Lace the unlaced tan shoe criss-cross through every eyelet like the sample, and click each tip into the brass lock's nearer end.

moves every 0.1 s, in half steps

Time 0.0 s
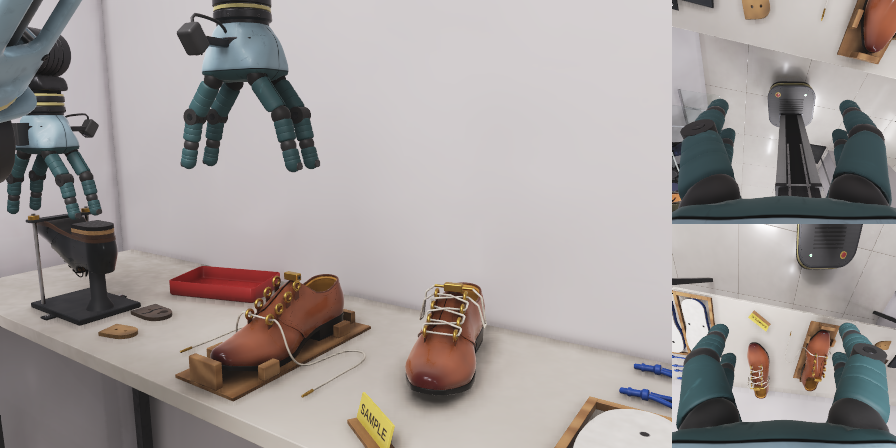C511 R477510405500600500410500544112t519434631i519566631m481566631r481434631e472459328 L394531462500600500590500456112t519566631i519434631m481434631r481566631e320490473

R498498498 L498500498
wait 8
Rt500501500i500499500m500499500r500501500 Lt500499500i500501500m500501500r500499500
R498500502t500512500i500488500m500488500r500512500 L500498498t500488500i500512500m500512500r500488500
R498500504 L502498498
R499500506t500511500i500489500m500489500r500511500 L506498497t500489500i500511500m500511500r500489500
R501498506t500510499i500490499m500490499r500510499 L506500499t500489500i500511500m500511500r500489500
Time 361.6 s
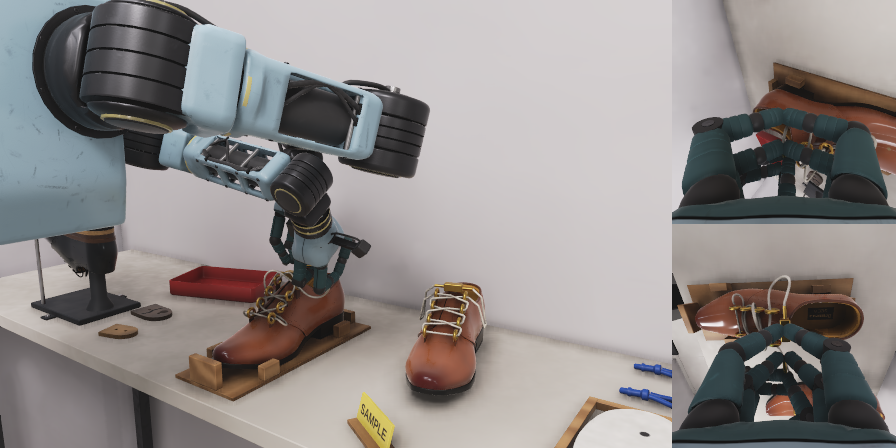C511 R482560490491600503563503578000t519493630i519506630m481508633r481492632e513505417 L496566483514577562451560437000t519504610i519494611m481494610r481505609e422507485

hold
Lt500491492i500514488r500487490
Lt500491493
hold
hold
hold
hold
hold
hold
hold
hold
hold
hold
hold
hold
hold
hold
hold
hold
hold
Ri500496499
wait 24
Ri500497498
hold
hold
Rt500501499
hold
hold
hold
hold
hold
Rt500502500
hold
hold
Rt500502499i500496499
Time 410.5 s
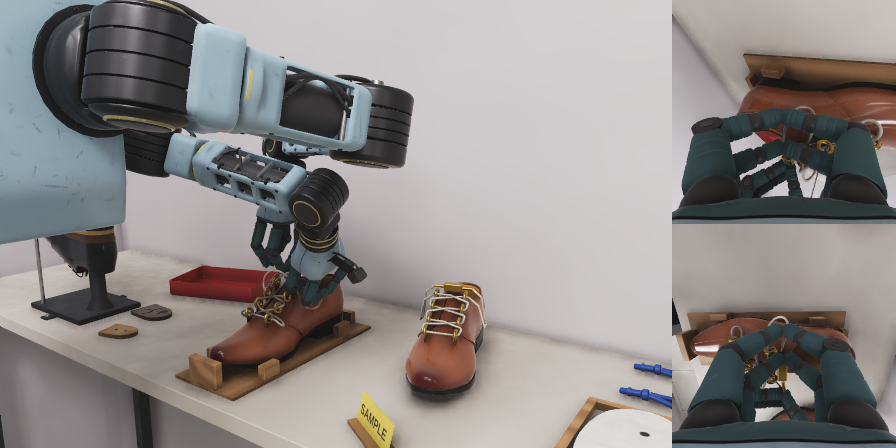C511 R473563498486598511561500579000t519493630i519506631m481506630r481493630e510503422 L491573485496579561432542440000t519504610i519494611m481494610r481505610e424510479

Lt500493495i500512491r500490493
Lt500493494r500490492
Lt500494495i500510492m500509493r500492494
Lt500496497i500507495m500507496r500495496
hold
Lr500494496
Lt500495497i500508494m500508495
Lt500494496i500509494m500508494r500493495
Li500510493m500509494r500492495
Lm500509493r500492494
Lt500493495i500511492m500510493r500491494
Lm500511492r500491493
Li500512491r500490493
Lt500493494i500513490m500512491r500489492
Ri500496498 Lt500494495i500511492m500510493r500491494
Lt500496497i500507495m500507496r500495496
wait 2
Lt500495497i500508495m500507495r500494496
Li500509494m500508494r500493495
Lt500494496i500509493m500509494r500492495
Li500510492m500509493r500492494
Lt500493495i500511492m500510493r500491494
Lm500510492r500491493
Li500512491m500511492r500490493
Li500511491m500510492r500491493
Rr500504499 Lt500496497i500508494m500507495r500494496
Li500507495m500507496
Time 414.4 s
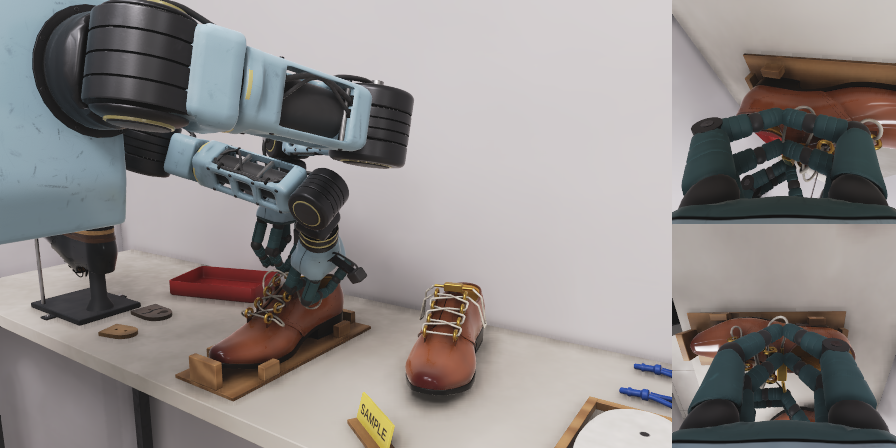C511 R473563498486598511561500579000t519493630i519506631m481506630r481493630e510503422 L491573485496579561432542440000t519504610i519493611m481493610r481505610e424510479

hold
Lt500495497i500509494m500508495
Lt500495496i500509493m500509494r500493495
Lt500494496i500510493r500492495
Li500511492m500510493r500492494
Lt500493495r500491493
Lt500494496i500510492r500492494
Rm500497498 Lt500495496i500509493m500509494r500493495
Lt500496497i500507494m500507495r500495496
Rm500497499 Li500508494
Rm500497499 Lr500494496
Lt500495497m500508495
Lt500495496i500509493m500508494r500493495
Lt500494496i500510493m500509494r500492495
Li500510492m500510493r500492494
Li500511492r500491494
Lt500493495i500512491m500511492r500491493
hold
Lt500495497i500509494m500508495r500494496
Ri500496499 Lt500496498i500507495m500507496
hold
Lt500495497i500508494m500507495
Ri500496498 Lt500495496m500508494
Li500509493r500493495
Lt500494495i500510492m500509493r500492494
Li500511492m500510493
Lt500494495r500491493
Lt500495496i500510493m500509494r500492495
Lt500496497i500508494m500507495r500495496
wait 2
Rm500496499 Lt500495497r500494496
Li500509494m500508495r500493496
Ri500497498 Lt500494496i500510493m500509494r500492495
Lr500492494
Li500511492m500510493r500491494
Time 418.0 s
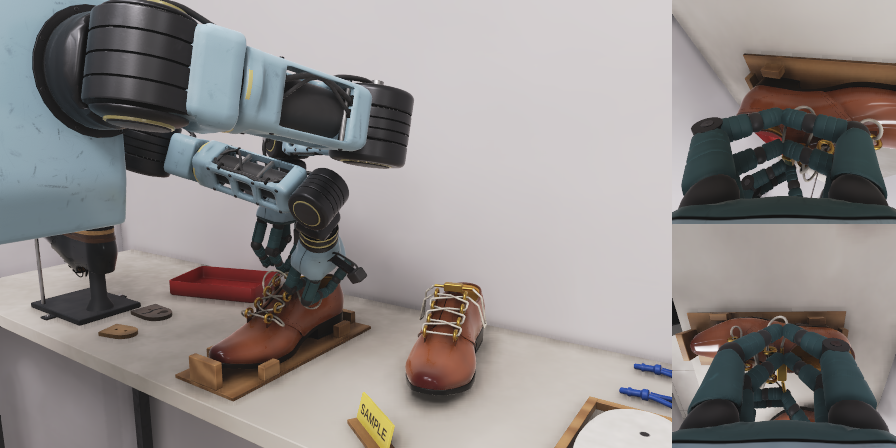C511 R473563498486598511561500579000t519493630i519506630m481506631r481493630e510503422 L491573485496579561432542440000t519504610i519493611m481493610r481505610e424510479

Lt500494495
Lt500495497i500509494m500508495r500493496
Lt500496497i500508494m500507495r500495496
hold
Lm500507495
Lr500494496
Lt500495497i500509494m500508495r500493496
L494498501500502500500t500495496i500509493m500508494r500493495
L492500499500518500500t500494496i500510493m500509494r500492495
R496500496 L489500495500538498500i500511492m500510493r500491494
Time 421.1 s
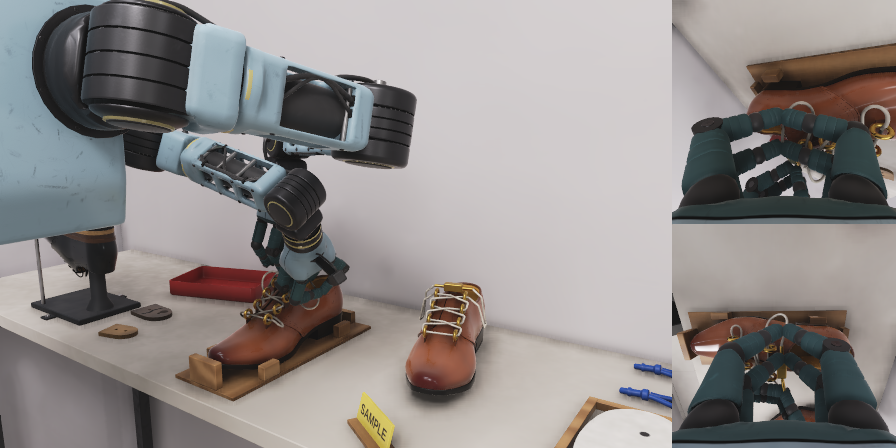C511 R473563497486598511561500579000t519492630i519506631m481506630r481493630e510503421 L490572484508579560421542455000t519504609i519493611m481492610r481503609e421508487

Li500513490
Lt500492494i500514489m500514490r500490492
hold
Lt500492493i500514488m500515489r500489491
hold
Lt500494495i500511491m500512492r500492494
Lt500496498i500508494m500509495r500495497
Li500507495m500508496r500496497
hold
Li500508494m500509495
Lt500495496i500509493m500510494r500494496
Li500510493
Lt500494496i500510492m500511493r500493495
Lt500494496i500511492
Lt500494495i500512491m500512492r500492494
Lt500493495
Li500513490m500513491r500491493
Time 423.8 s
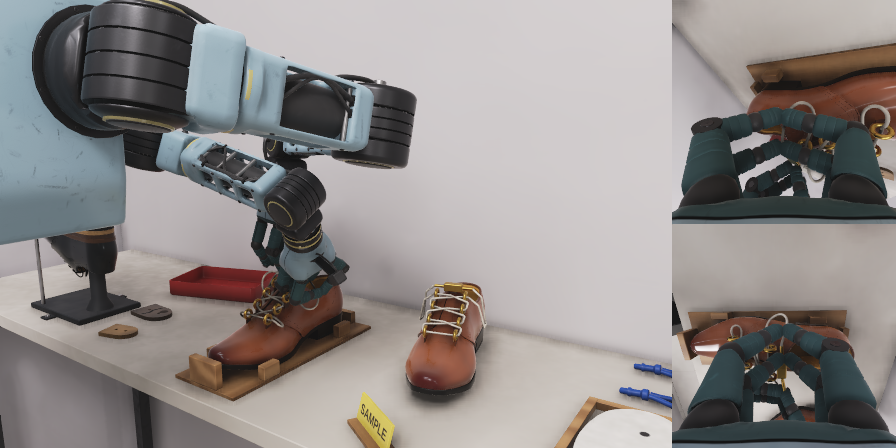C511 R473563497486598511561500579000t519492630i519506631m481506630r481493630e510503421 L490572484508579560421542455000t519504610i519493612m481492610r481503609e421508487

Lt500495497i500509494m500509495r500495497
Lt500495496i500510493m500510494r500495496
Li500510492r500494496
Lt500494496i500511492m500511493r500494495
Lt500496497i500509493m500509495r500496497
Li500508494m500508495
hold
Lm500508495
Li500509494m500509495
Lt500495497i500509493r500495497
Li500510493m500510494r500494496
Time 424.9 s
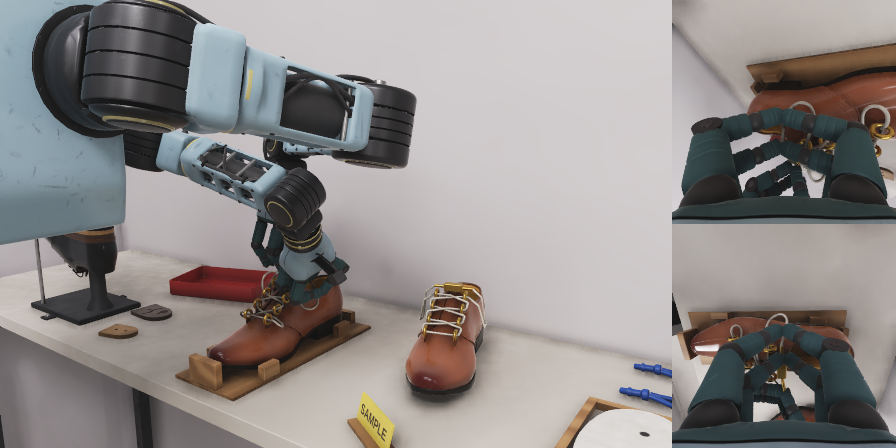C511 R473563497486598511561500579000t519493630i519506631m481506630r481493630e510503421 L490572484508579560421543455000t519503610i519493612m481492610r481503609e421508487

Ri500497499 Lt500495496i500511492m500511493r500494495
Lt500494496m500512493r500493495
Lt500494495i500512490m500512492r500492494
Lt500493495m500513492
R500502498i500497498 L494502505500492498500i500513490m500513492
R496502498 L496502502500480500500t500493495i500513489m500514491r500491493
R494502497 L498502500498470500500i500512490m500513492r500492494
R492500497 L500500498498468498500t500495497i500509493m500510494r500495496
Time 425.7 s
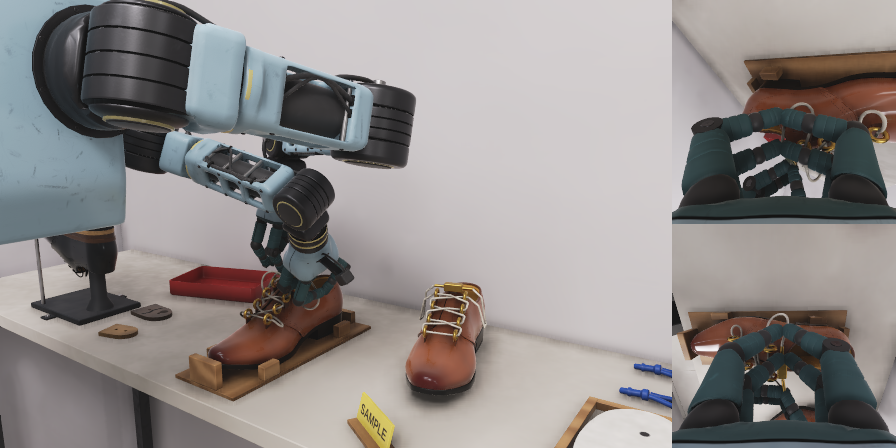C511 R473563497486598511561500579000t519493630i519506630m481507630r481494630e510503421 L490572484502579561426542447000t519503609i519493611m481492610r481503609e422509484

L500500498498474498500t500496498i500508495m500508496r500496498
R492500499 L498500498500482498500i500508494r500496497
L496500500t500496497m500508495r500495497
Rm500497499 Li500509493m500509494r500494496
Lt500495496i500510492
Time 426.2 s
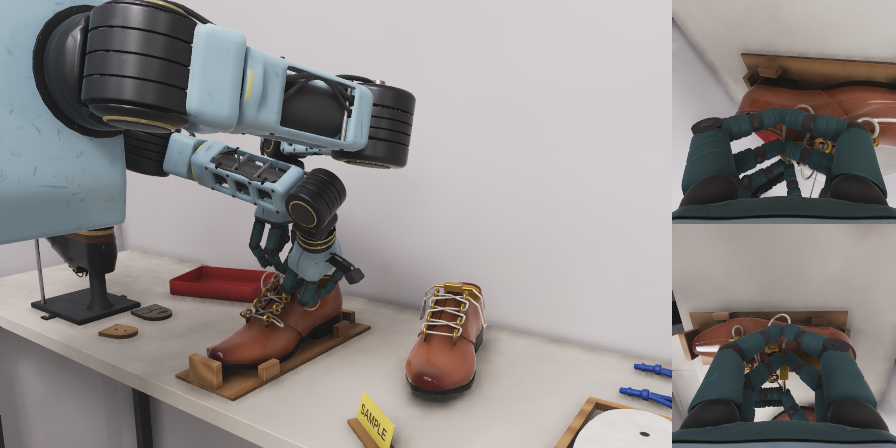C511 R472563497486598511561500579000t519493630i519506630m481507630r481494630e510503421 L490572484496579561432542440000t519503610i519493612m481493611r481504609e424509480

Lm500510493r500493495
Lt500494496i500511492
Ri500496499 Li500512491m500511492r500492494
Lt500494495i500512490m500511491r500491493
Lt500493495i500513490m500512491
Li500513489m500512490r500490492
Lt500493495i500514489m500513490
Lt500492494i500514488m500513489r500489491
Li500515488m500514489
Lt500492493i500515487m500514488r500488490
Li500516486m500515488
Lt500491493m500515487r500487489
Lt500491493i500517485m500516487
Lm500516486r500486488
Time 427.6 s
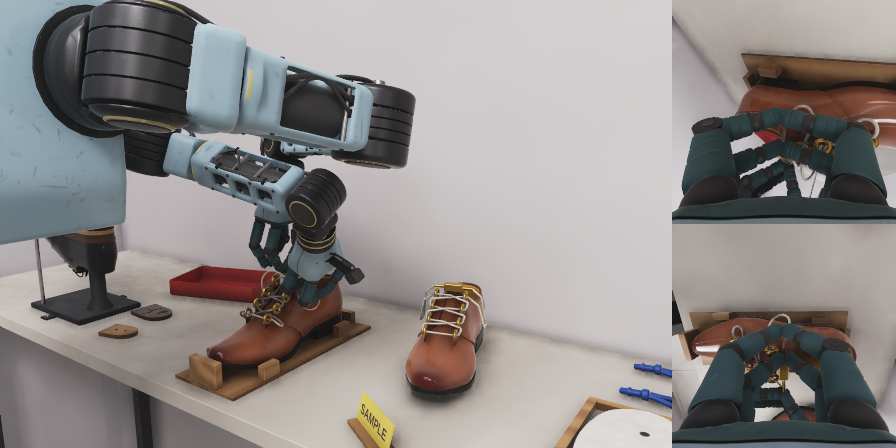C511 R472563497486598511561500579000t519492630i519506631m481507630r481494630e510503421 L490572484496579561432542440000t519503609i519493611m481494610r481504609e424509480

Lt500490492i500518483m500517485r500486487
Lt500492493i500516486m500515487r500487489
Lt500494495i500513489m500512490r500490492
Lt500495497i500510492m500509493r500493495
Lt500497498i500508494m500506495r500495497
Ri500497498 Lt500496498m500507495
Li500509493m500508494r500494496
Lt500495497i500510493m500509494r500493496
Li500510492m500510493r500493495
Lt500494496i500511491r500492494
Li500512491m500511492r500491494
Lt500493495i500512490r500491493
Li500513490m500512491r500490493
Li500513489m500512490r500490492
Lt500493495i500514489m500513490r500489492
Lt500492494i500515488m500513489r500489491
Li500515487m500514489r500488491
Lm500515488r500488490
Lt500491493i500516485m500515487r500487489
hold
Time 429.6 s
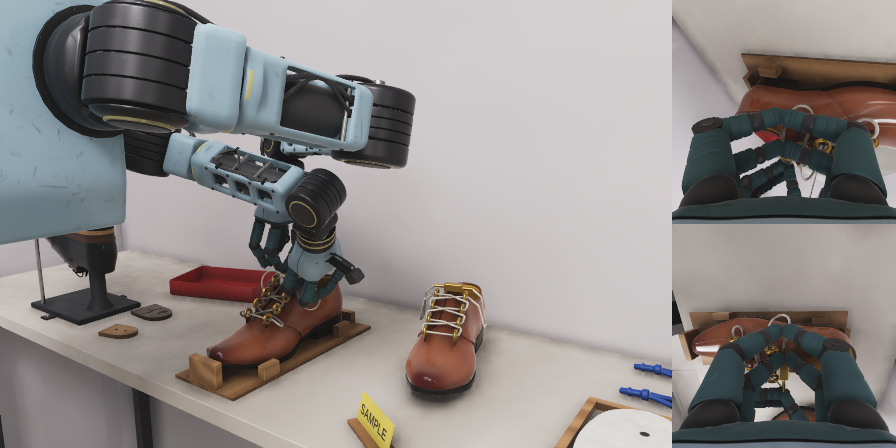C511 R472563497486598511561500579000t519493630i519506630m481507630r481494630e510503421 L490572484496579561432542440000t519503609i519493612m481494610r481504609e424509480

Lt500492494i500515487m500514489r500489491
Lt500494496i500512491m500511492r500491494
Lt500496497i500509493m500508494r500494496
Ri500496499
Li500510492r500493495
Lt500495497i500511492m500510493
Lt500494496i500511491m500510492r500492494
Li500512491m500511492r500491494
Li500512490m500511491r500491493
Lt500493495i500513489m500512491r500490493
Li500514489m500513490r500490492
Li500514488r500489492
Lt500492494i500515487m500514489r500489491
Lr500488491
Li500516486m500514488r500488490
Lt500492493m500515487r500487489
Lt500491493i500517485
Li500517484m500516486r500486488
R498500498 L492500503t500491493i500518484
R500500498 L490500503i500517485m500515487r500487489
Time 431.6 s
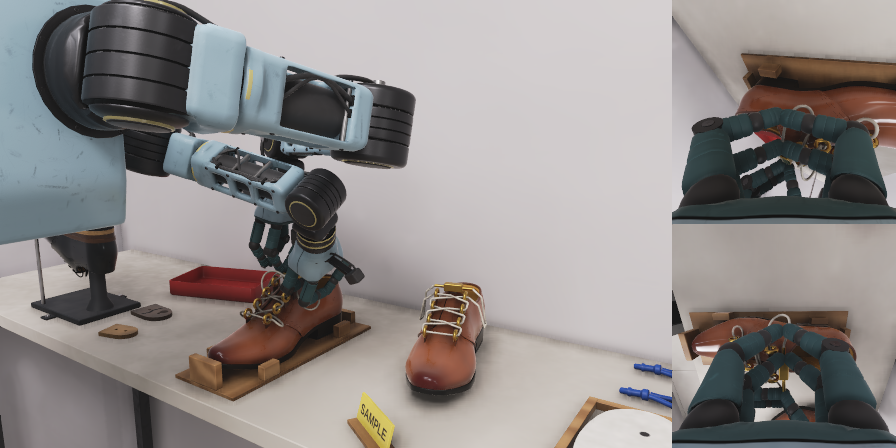C511 R472563497486598511561500579000t519492630i519506631m481507630r481494630e510503421 L490572484496579561432542440000t519502608i519493612m481494611r481504609e424510480

R500502496 L488500503t500493495i500514488m500513490r500490492
R502502496 L486500505t500495497i500511491m500510493r500492495
Ri500497498 L486500505t500497498i500508494m500507495r500495497
R504502496 L487502507t500497498
R504504496 L487502509r500495497
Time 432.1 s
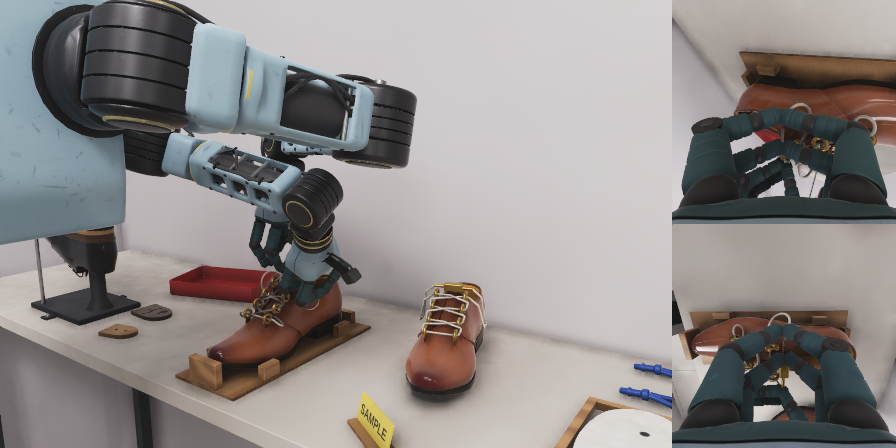C511 R472563497486598511561500579000t519493630i519506630m481507630r481494630e510503421 L489572484496579561432543440000t519503609i519493612m481493610r481504609e424510481

R506504495 L487502509t500496498i500509493
L487502509t500495497m500509495r500494496
R504504496 Lt500496498i500508494m500507496r500495497
hold
Lm500507496
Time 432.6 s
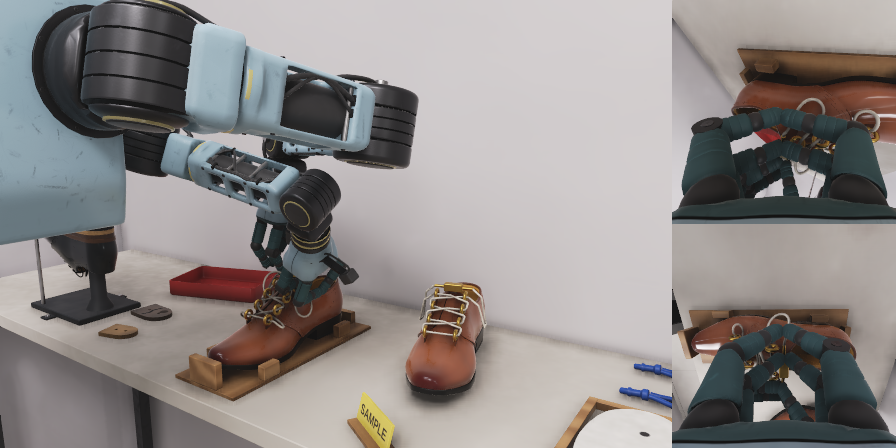C511 R473563496486598511561500579000t519493630i519506630m481507630r481494630e511503421 L488572485496579561432542440000t519503609i519493612m481494610r481503608e423510482

hold
Lt500496497i500509493m500507495r500496497
Rr500502499 Lt500495497i500510492m500508494r500495497
Lm500509494r500494497
Lt500495496i500511491m500510493r500494496
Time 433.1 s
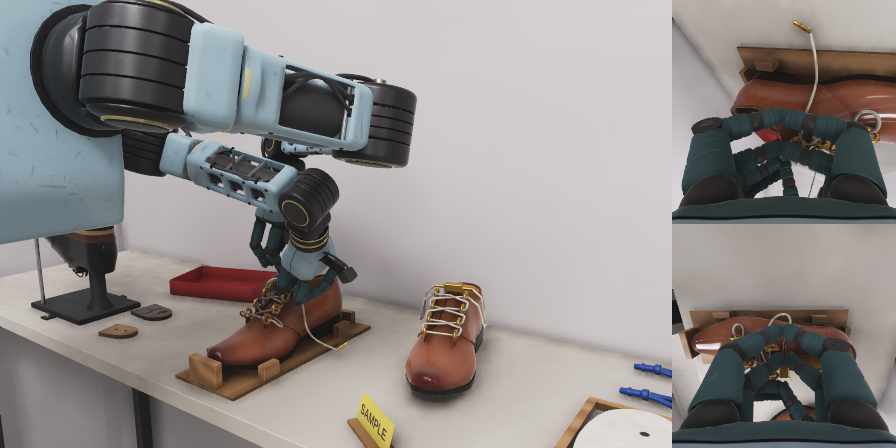C511 R473563496486598511561500579000t519493630i519506630m481507630r481494630e511503421 L488572485496579561432542440000t519503609i519493612m481493611r481503608e423510482

Lt500494496m500511492r500493496
Li500512490
Lm500512491r500492495
Lt500494496i500513489
Ri500496499 Lt500493495i500514488m500513490r500491494
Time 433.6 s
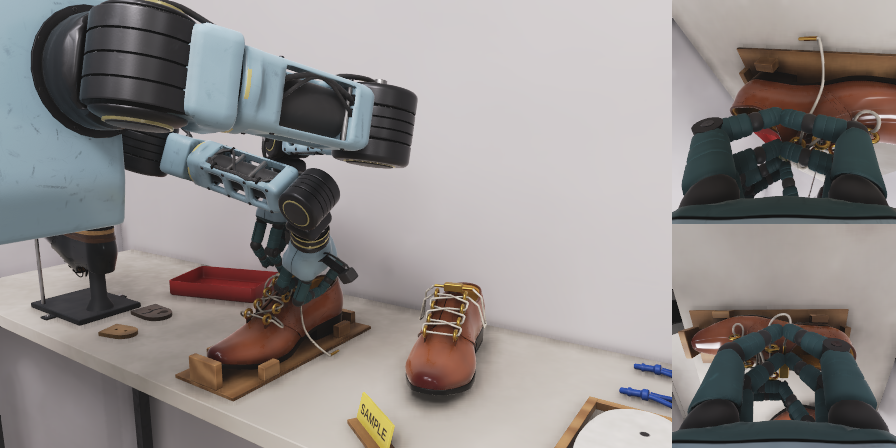C511 R473563496486598511561500579000t519493630i519506630m481507630r481494629e511503421 L488572485496579561432542440000t519503609i519493612m481493611r481503607e423510482

R500504498
Lt500493494i500515487m500514489r500490493
Lt500492494
Li500516486m500515488r500489492
Lt500492494i500516485m500515487
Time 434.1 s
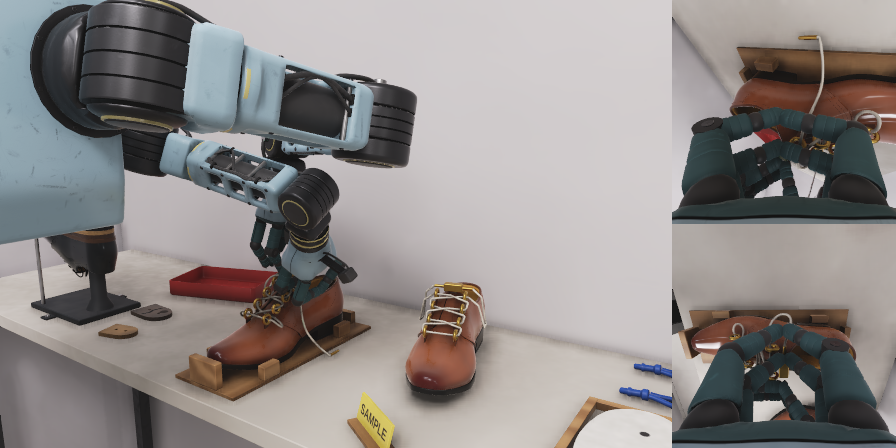C511 R473563496486598511561500579000t519492630i519506631m481507630r481494629e511503421 L488572485496579561432542440000t519502608i519493612m481493611r481503607e423510482

Rr500501499 Li500517485m500516487r500488492
Lt500491493i500517484m500516486r500488491
Li500518484r500487491
Rm500498499 Li500518483m500517485r500487490
Lt500490492i500519482m500517484r500486489
Lm500518484
Rm500498499 Lt500490491i500519481m500518483r500486488
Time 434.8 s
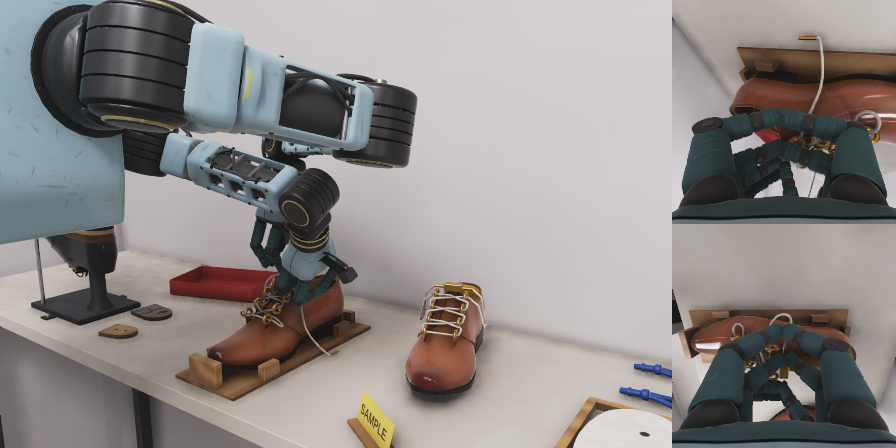C511 R473563496486598511561500579000t519492630i519506631m481507630r481494629e511503421 L488572485496579561432542440000t519502608i519493612m481494610r481503607e423510482

Rr500501500 Li500520480m500519482r500485487
Lt500489491
Lt500489491i500521479m500520481
Lt500489490i500521478m500520480r500484486
hold
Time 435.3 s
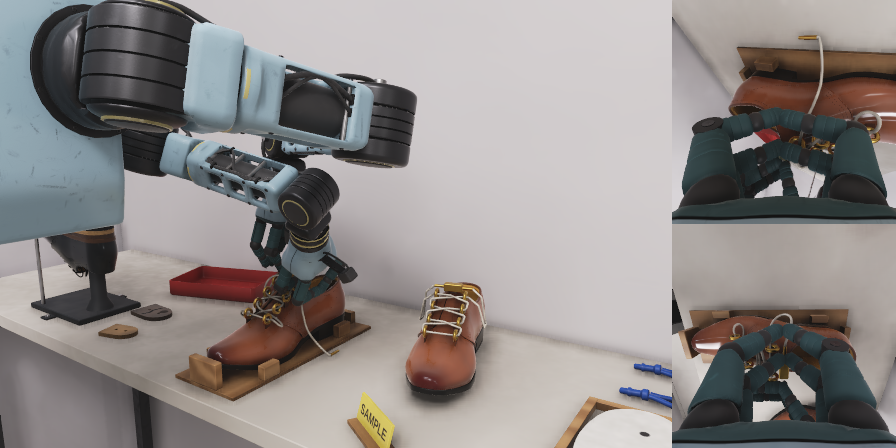C511 R473563496486598511561500579000t519492630i519506631m481507630r481494629e511503421 L488572485496579561432542440000t519502608i519493612m481494610r481502607e423510482

Lt500488490i500522477m500521479r500483485
Ri500497498 Lt500488489i500522476m500521478
Lr500483484
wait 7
Rm500498499
hold
hold
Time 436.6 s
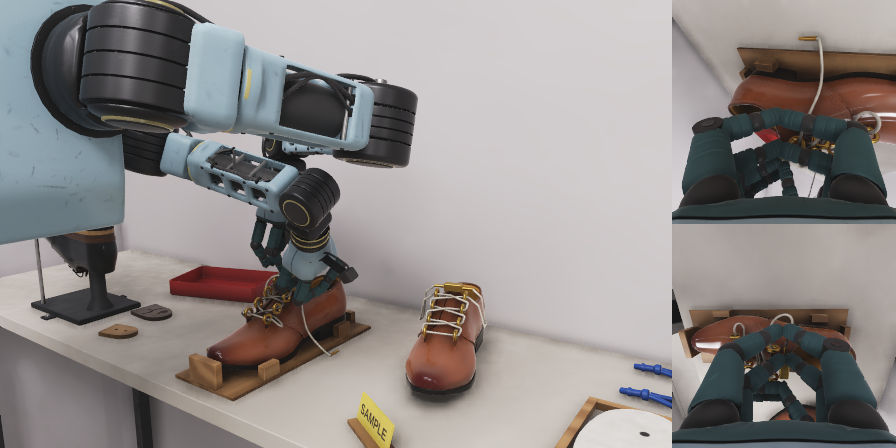C511 R473563496486598511561500579000t519493630i519506630m481508630r481495628e511503421 L488572485496579561432542440000t519502608i519494612m481494610r481502607e423510482

hold
hold
hold
hold
hold
hold
hold
hold
hold
hold
hold
hold
hold
hold
hold
hold
hold
hold
hold
hold
Ri500496499
hold
hold
hold
hold
hold
hold
hold
Rr500499500
hold
hold
hold
Rr500500501
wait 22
Ri500497498
hold
hold
hold
hold
hold
hold
hold
hold
hold
hold
hold
hold
hold
hold
hold
hold
Ri500496499
hold
hold
hold
hold
hold
hold
hold
hold
hold
hold
Rm500499499
hold
hold
hold
Rm500498500
hold
hold
hold
hold
Ri500497498
hold
hold
hold
hold
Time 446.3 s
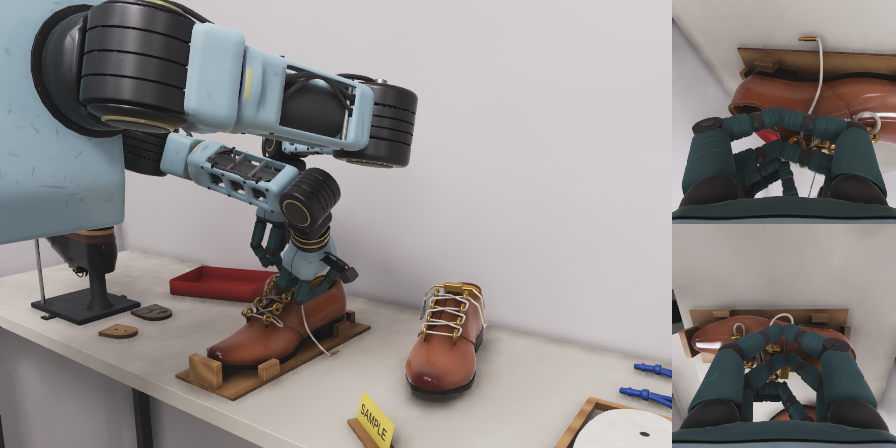C511 R473563496486598511561500579000t519493630i519506630m481508630r481495628e511503421 L488572485496579561432542440000t519502608i519494612m481494610r481502606e423510482

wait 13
Ri500496499
hold
hold
Rm500498499
hold
hold
hold
hold
hold
hold
hold
hold
hold
hold
Lr500483485
hold
hold
hold
hold
hold
hold
Ri500497498
hold
hold
Rm500497500
hold
hold
hold
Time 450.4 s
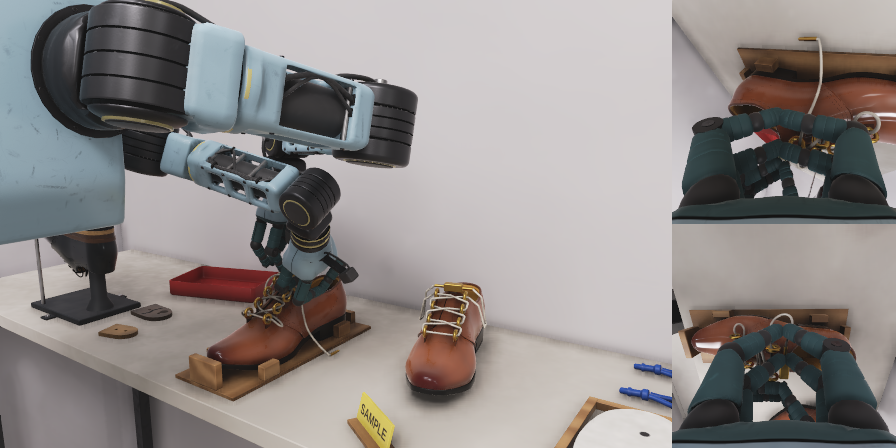C511 R473563496486598511561500579000t519493630i519506630m481508630r481495629e511503421 L488572484496579561432542440000t519502608i519494612m481494610r481502606e423510482

hold
hold
Rm500498499
hold
hold
hold
hold
hold
hold
hold
hold
hold
Ri500496499
hold
hold
hold
hold
hold
hold
hold
hold
hold
hold
hold
hold
hold
hold
hold
hold
hold
hold
hold
hold
hold
Ri500497498
hold
hold
hold
hold
hold
hold
hold
hold
hold
hold
hold
hold
hold
hold
hold
hold
hold
hold
hold
Ri500496499
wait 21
Ri500497498
hold
hold
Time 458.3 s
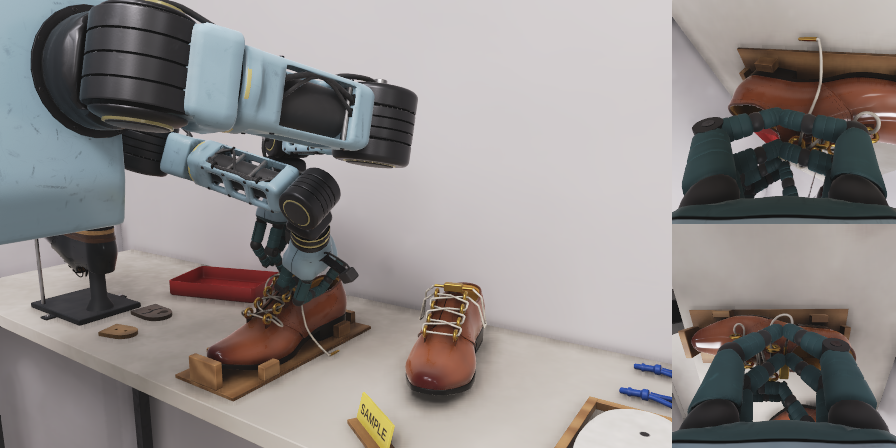C511 R473563496486598511561500579000t519493630i519506630m481508630r481495628e511503421 L488572485496579561432542440000t519502608i519494612m481494610r481502606e423510482

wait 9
R498500500 L500502502
R496496502 L504500498498502498500
R494486505 L511500491491502495500
R495474509500504500500r500501500 L516498482483502492500
R504460516496516498500 L525496473473502489500r500483484
R517448524491536493500t500500501i500501501m500503502r500496502 L531498467464502484500
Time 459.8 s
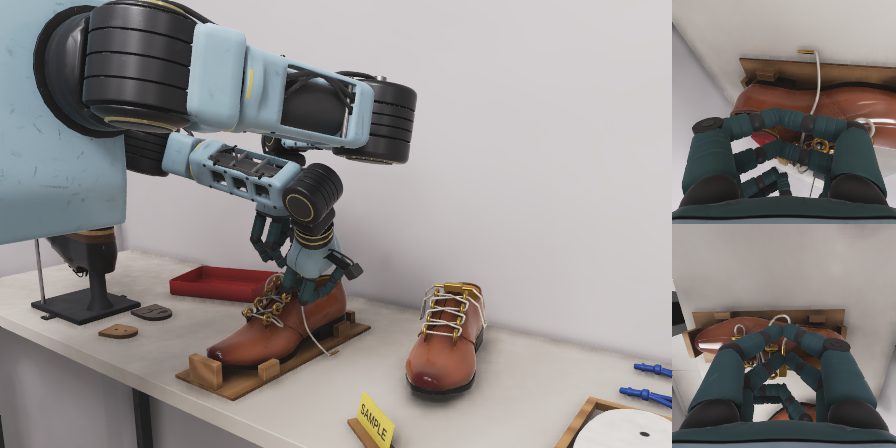C511 R473560498487599510563500578000t519493630i519506630m481508630r481493629e510502422 L491572482499584555433540437000t519502608i519494612m481494610r481502607e423510482

R534440535485562489500 L535506464456502480500
R552438541480586484500t500501501r500497501 L535516466452502479500t500497497i500511490m500511491r500494496
R568444533480602486500t500502500i500499500m500499500r500500501 L531528471454502479500t500499498i500509492m500509493r500496497
R578452520483612490500m500498500 L525536473458500482500t500500498i500507493m500507494r500498498
R591464501489618493500t500499500i500500499m500501500r500498500 L518544478468500485500i500506493m500506494e486526503
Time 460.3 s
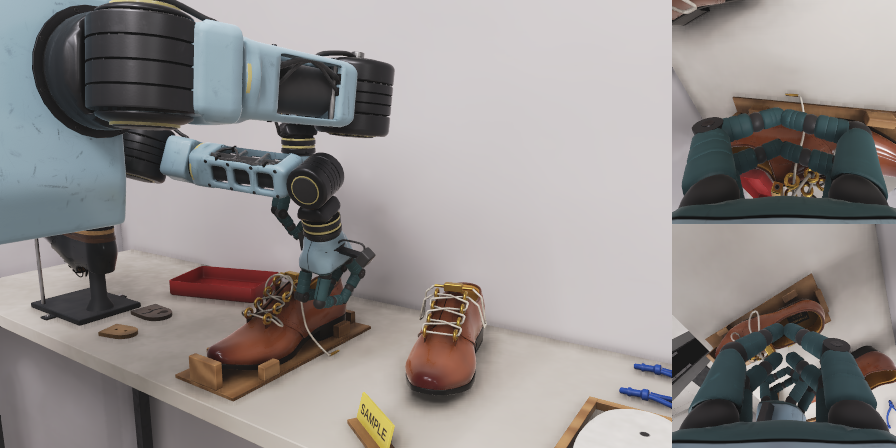C511 R484549504498600502595501532000t519493631i519507631m481509631r481491631e505494429 L498576475511596527437527427000t519504608i519494611m481493611r481503607e420513484

R597474484494622497500t500510494i500484491m500485492r500514492 L510550483477500490500t500501499i500503495m500503495r500500499e490522499
R602480474498624498500t500520487i500470479m500471480r500529480 L507556487483502492500t500502500i500501497m500502497r500501500
R603484465498624500500t500526481i500463469m500463470r500536471 L505556489487502493500m500502497
R596492456494622505500t500519487i500470478m500473480r500527480 L503550492r500501501
R587502447491620513500t500513492i500479486m500481488r500519488 L499540494494500497500
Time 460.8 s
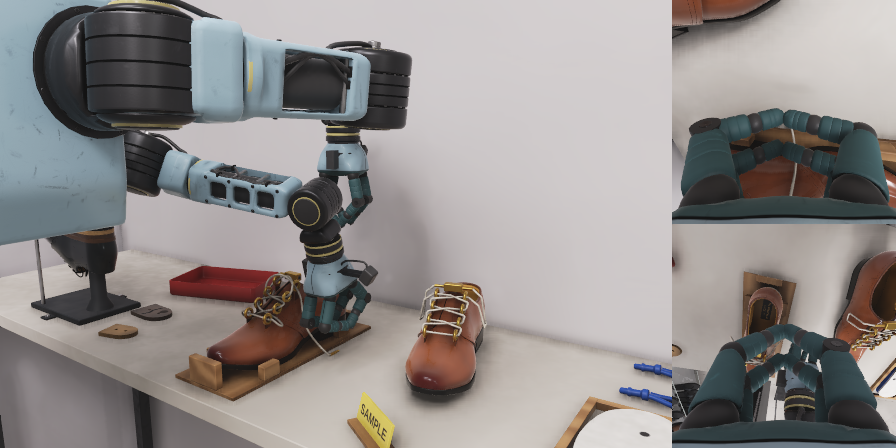C511 R505545500498600500586501450000t519496629i519505630m481504629r481495628e510492423 L500587472516598515438521425000t519506607i519493610m481493610r481505607e419518483

R576514436486618524500t500506497i500488493m500490494r500509495 L500524496m500502498
R569522427483616534500t500499500i500498498m500500499r500500499
R562526419482616540500t500498501i500501500m500503501r500497501 Li500502498
R556528418484612540500
R545524425486598536500t500499500 Lt500499500
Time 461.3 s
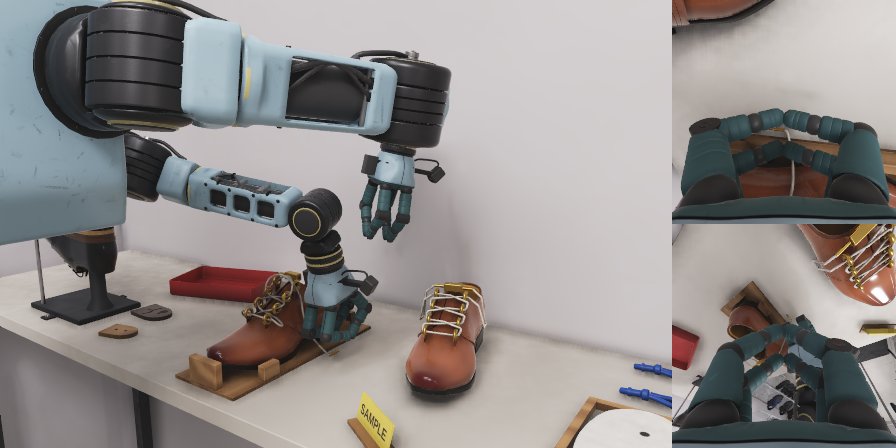C511 R519549485475597500522505402000t519492630i519507630m481507629r481492629e519497410 L501590472517598513438521424000t519506607i519493609m481493609r481506608e419519482

R534520438487578529500t500504497i500493496m500493496r500507497
R520512460492550519500t500515491i500478486m500478486r500522487
Rt500523484i500467473m500467474r500533474
Rt500517489i500474480m500474481r500526481
Rt500511494i500482488m500482489r500517489
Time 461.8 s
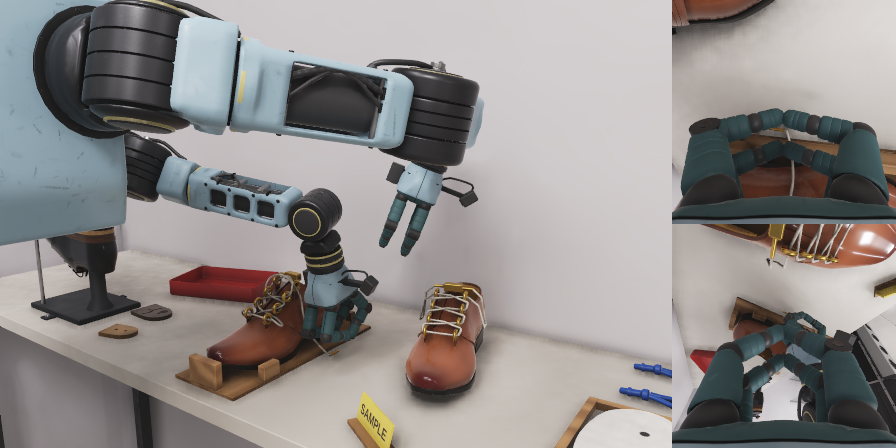C511 R523552478463593506486501401000t519495627i519504628m481505628r481495628e523500401 L501590472517598513438521424000t519506607i519493609m481493609r481506608e419519482

Rt500504498i500491495m500492495r500508495
Rt500497501i500501500m500501500r500498500 Lr500499499
Rt500496502i500504502m500504502r500496502
Rr500496501
Rt500499500i500501500m500501500r500499500
Rt500512494i500483490m500483491r500517491
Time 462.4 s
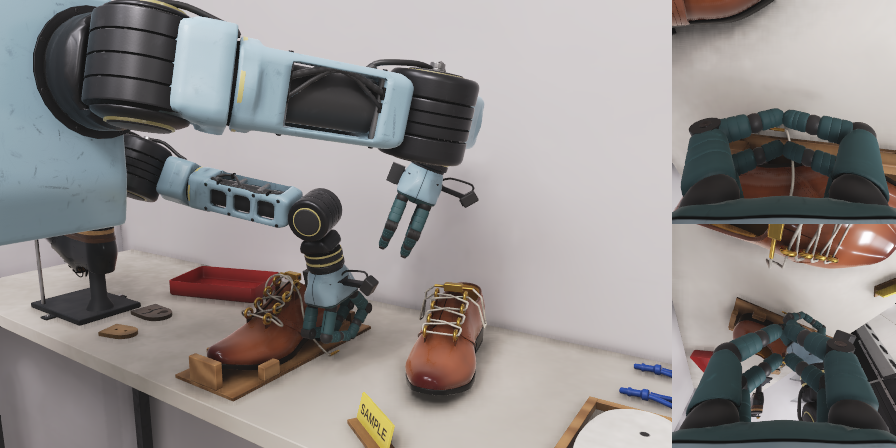C511 R523552478463593506486500401001t519491629i519508629m481508629r481491629e523500401 L501590472517598513438521424000t519506607i519493609m481493609r481506607e419519482

Rt500522487i500469477m500470478r500531479
Rt500523485i500467473m500468474r500532475
Rt500518489i500474480m500474480r500526481 Li500503498
Rt500511494i500482488m500483489r500518489
Rt500505498i500490495m500491495r500509495
Rt500498501i500499500m500501500r500499500
Rt500495502i500505502m500505502r500494502
Rm500505502 Li500502498
hold
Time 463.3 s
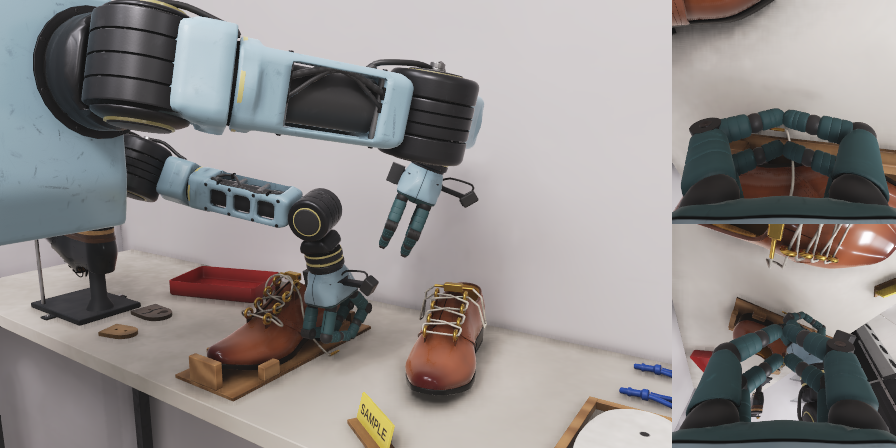C511 R523552478463593506486500401001t519490629i519507628m481508629r481491628e523500401 L501590472517598513438521424000t519506607i519493610m481493609r481506607e419519482

Rt500508497i500489495m500490495r500511495
Rt500520490i500473483m500474483r500527484
Rt500526484i500465473m500465473r500535474
Rt500519488i500473480m500474481r500526481
Rt500512493i500481488m500482489r500517489
Rt500506497i500490494m500491495r500509495
Rt500499501i500499500m500500501r500499501
Rt500496502i500504502m500505502r500495502
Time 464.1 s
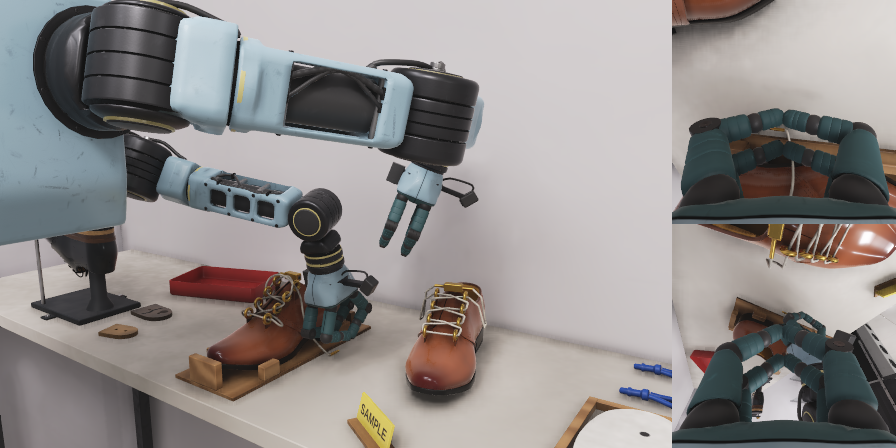C511 R523552478463593506486500401000t519492629i519505628m481506628r481493628e523500401 L501590472517598513438521424000t519506607i519493610m481493609r481506607e419519482

Ri500504502r500495502
Ri500503501
Rt500511494i500485491m500485492r500515492
Rt500522487i500470479m500470480r500530480
Rt500524484i500467473m500466474r500534474
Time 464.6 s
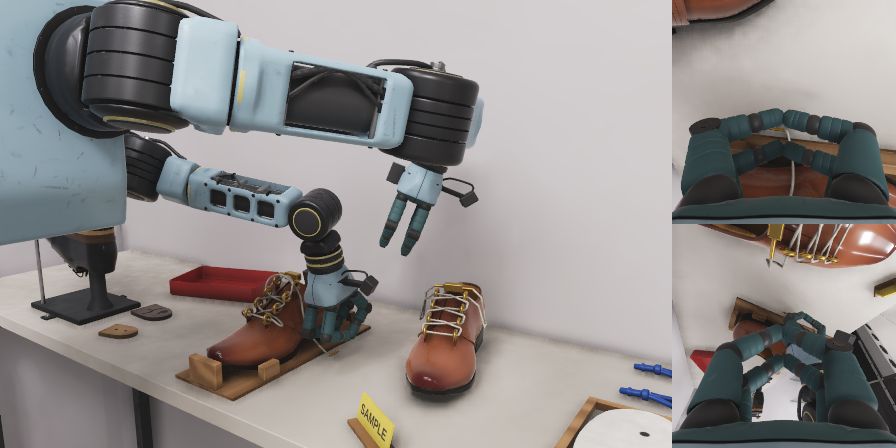C511 R523552478463593506486500401000t519493628i519504627m481505627r481494627e523500401 L501590472517598513438521424000t519506607i519493610m481493609r481506607e419519482

Rt500517490i500476483m500476484r500524484
Rt500510495i500485490m500485491r500516491
Rt500504499i500493497m500494497r500507497
Rt500497502i500503502m500504502r500497502
Rt500496502i500505502m500505502r500495502
hold
Rt500505498i500493497m500493497r500506497
Rt500517491i500476485m500477486r500523486
Rt500526483i500465472m500466473r500535473
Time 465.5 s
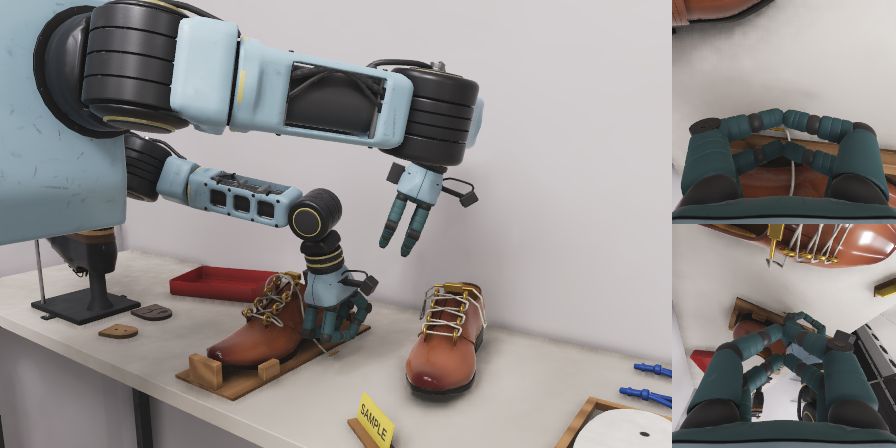C511 R523552478463593506486500401000t519493628i519505628m481505627r481494628e523500401 L501590472517598513438521424000t519506607i519493610m481493609r481506607e419519482

Rt500519488i500473480m500474481r500527481
Rt500513493i500481488m500482489r500518489
Rt500506497i500490494m500491495r500509495
Rt500500501i500499500m500501500r500499500
Rt500496502i500504502m500505502r500495502
Ri500504502m500505502
hold
Rt500508496i500489494m500490495r500511495
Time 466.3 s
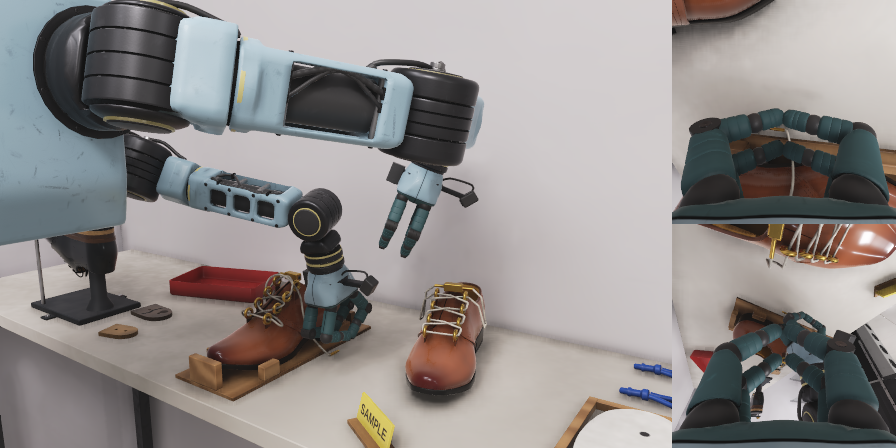C511 R523552478463593506486500401001t519490630i519508629m481509629r481490629e523500401 L501590472517598513438521424000t519506607i519493610m481493609r481506607e419519482

Rt500519489i500474482m500474483r500526483
Rt500526484i500466473m500466474r500535474
Rt500519489i500473481m500474482r500526482
Rt500513493i500481488m500482489r500518489 Lr500499500
Rt500506498i500490495m500491496r500509496
Rt500500501i500499500m500500501r500500501
Rt500497502i500504502m500505502r500495502 Lm500502498
Rt500497501
hold
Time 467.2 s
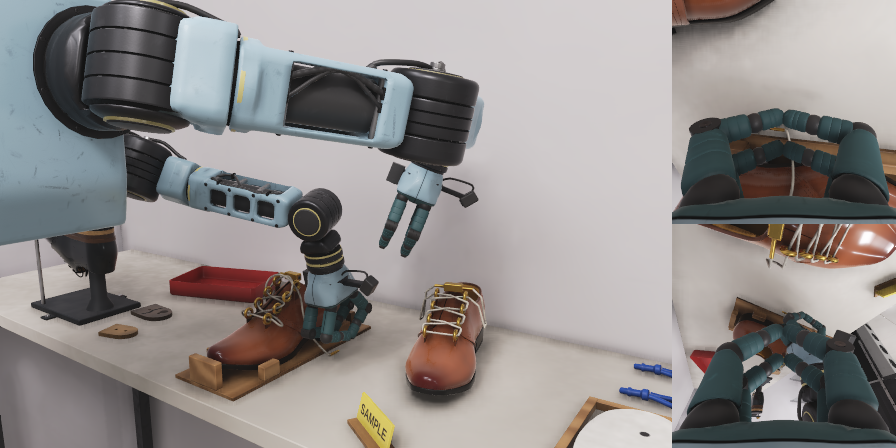C511 R523552478463593506486500401000t519491630i519507629m481508628r481491629e523500401 L501590472517598513438521424000t519506607i519493610m481493609r481506607e419519482

Rt500508496i500489494m500489495r500511495
Rt500519490i500474483m500474484r500526484
Rt500525484i500466473m500466474r500534474
Rt500519488i500473480m500474481r500526481
Rt500512493i500482488m500482489r500518489
Rt500506497i500490494m500491495r500509495
Rt500499500i500499500m500501500r500499500
Rt500496502i500505502m500505502r500495502
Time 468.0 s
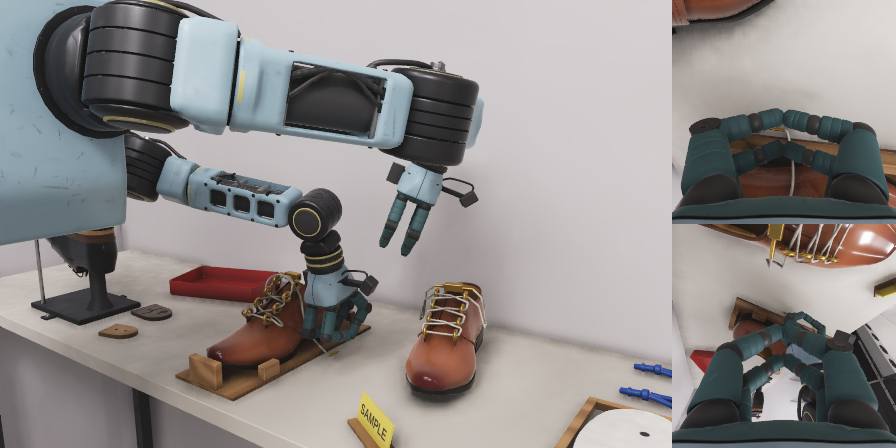C511 R523552478463593506486500401000t519492629i519505627m481506627r481493628e523500401 L501590472517598513438521424000t519506607i519493610m481493609r481506607e419519482

hold
Rt500498501
Rt500508496i500489494m500490495r500511495
Rt500519489i500473483m500474484r500526484
Rt500526484i500465473m500466474r500535474
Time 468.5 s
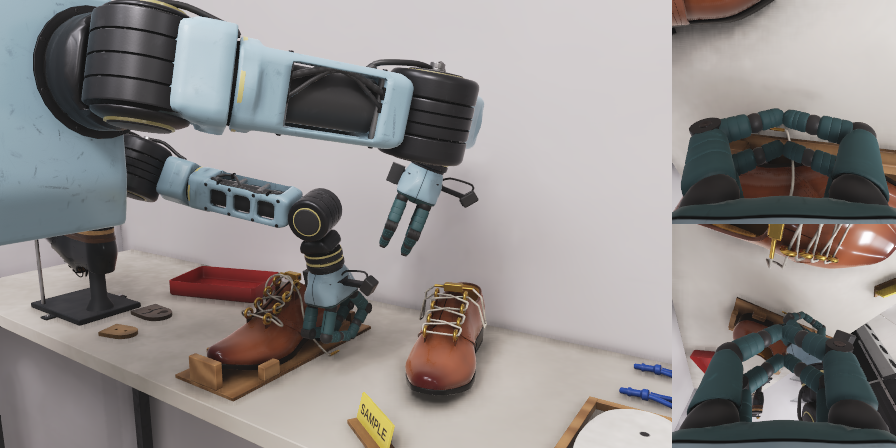C511 R523552478463593506486500401000t519494628i519503627m481504627r481495627e523500401 L501590472517598513438521424000t519506607i519493610m481493609r481506607e419519482

Rt500519488i500473480m500474481r500526481
Rt500513493i500482488m500482489r500518489
Rt500506497i500490495m500491495r500509495
Rt500500501i500499500m500501500r500499500
Rt500497502i500504502m500505502r500495502 Lt500500501
Rt500497502i500504502
Ri500503501
Rt500508496i500489494m500489495r500511495
Rt500519489i500474483m500474484r500526484
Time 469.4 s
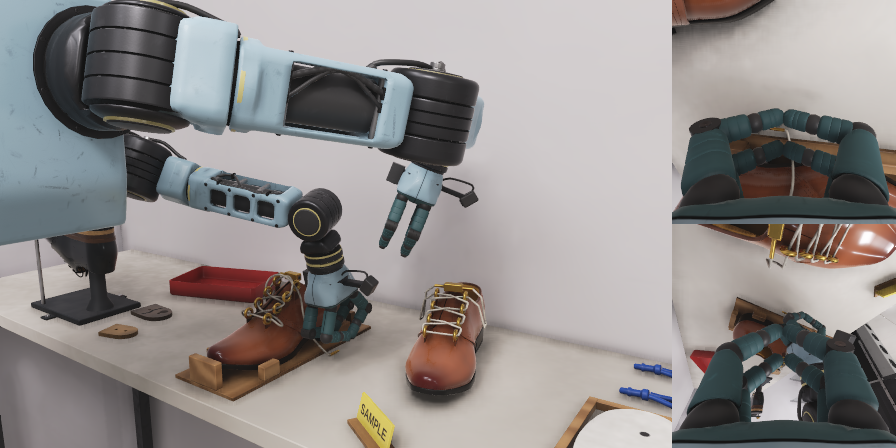C511 R523552478463593506486500401000t519493629i519505627m481506627r481493628e523500401 L501590472517598513438521424000t519506608i519493610m481493609r481506607e419519482

Rt500525483i500467473m500466474r500535474
Rt500519488i500474480m500474481r500527481
Rt500512493i500482488m500482488r500518488
Rt500506497i500491495m500491495r500509495
Rt500499500i500501500m500501500r500499500 L494502501t500503500i500499499m500499499r500501500
Rt500496502i500505502m500505502r500495502 L490504503t500509501i500493500m500493500r500508501
Ri500505502 L486510503t500513501i500488500m500488500r500513501
Rt500498501 L482516506t500511501r500512501
